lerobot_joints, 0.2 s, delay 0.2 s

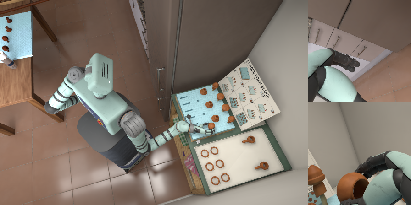R joints -5 11 17 107 -52 -48 151, 424 -527 935, 91 -34 -25, -24 -91 35, 42, tips 13 12 105, 20 67 105, 5 68 105. L joints -57 17 0 109 6 0 -6, 82 384 692, 17 29 -94, -98 8 -16, 81, tips 13 10 103, 18 -89 104, 3 -90 105. Torso joints 286. Base. Camera -105 -571 2216, 28 31 -91, 70 -71 -3
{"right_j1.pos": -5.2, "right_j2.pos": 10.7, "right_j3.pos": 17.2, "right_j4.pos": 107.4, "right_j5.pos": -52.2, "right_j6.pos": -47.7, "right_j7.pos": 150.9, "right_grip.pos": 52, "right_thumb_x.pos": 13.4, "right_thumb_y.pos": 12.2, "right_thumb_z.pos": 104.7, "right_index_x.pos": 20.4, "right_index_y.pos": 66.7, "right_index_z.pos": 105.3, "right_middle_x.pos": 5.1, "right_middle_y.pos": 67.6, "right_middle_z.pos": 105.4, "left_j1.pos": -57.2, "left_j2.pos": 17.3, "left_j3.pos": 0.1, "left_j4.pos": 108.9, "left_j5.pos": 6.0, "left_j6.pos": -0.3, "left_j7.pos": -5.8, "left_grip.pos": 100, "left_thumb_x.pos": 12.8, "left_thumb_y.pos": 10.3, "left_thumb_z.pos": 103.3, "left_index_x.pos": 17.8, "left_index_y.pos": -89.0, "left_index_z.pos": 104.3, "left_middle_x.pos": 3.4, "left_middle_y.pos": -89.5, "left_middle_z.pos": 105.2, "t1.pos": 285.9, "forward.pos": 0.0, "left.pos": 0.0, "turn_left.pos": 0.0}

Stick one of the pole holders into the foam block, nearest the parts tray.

{"right_j1.pos": -5.5, "right_j2.pos": 11.4, "right_j3.pos": 16.6, "right_j4.pos": 105.7, "right_j5.pos": -53.7, "right_j6.pos": -47.1, "right_j7.pos": 153.3, "right_grip.pos": 34, "right_thumb_x.pos": 17.0, "right_thumb_y.pos": 51.6, "right_thumb_z.pos": 90.1, "right_index_x.pos": 17.8, "right_index_y.pos": 44.1, "right_index_z.pos": 99.4, "right_middle_x.pos": 4.6, "right_middle_y.pos": 45.8, "right_middle_z.pos": 98.4, "left_j1.pos": -57.2, "left_j2.pos": 17.2, "left_j3.pos": 0.1, "left_j4.pos": 108.9, "left_j5.pos": 5.9, "left_j6.pos": -0.5, "left_j7.pos": -5.8, "left_grip.pos": 100, "left_thumb_x.pos": 12.8, "left_thumb_y.pos": 10.3, "left_thumb_z.pos": 103.3, "left_index_x.pos": 17.8, "left_index_y.pos": -89.0, "left_index_z.pos": 104.3, "left_middle_x.pos": 3.4, "left_middle_y.pos": -89.5, "left_middle_z.pos": 105.3, "t1.pos": 286.4, "forward.pos": 0.0, "left.pos": 0.0, "turn_left.pos": 0.0}
